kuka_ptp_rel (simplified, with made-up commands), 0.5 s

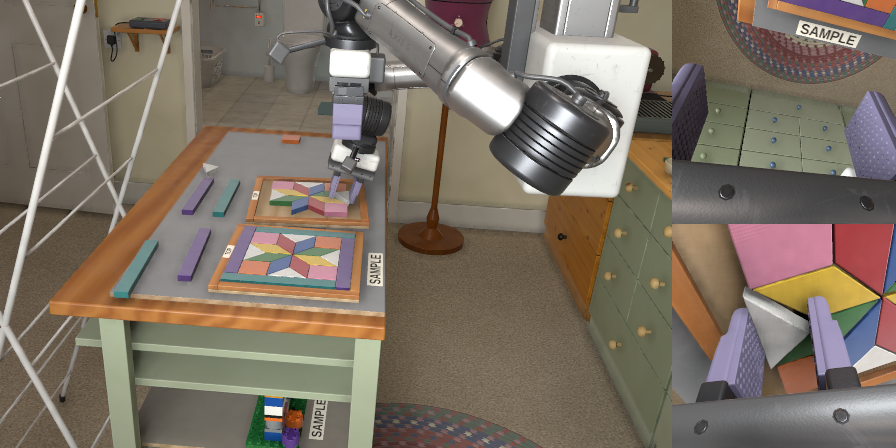R joints 80 20 -91 120 65 -93 8, 416 -7 896, 25 1 -97, 97 2 25, 32. L joints 115 68 -87 111 110 -111 47, 419 368 1156, 0 0 -100, 0 -100 0, 94. Torso joints 268. Base. Camera 431 1311 1419, 0 -91 -41, -100 -2 5

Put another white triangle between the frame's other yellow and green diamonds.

R: GRIP(47.0)
